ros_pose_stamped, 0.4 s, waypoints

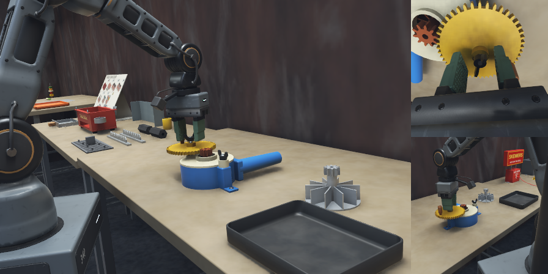R 414 218 102, 0 0 -100, -83 56 -1, 40. Base. Camera 353 -709 279, 10 98 -20, 99 -12 -8
pose: {position: {x: 0.4144, y: 0.2181, z: 0.1018}, orientation: {x: -0.471, y: 0.882, z: -0.003, w: 0.001}}
gripper: {position: 0.0401}
base: {forward: 0.0000, left: 0.0000, turn_left: 0.000}

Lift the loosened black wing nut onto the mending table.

pose: {position: {x: 0.4145, y: 0.2179, z: 0.1019}, orientation: {x: -0.471, y: 0.882, z: -0.003, w: 0.001}}
gripper: {position: 0.0008}
base: {forward: 0.0001, left: 0.0000, turn_left: 0.000}
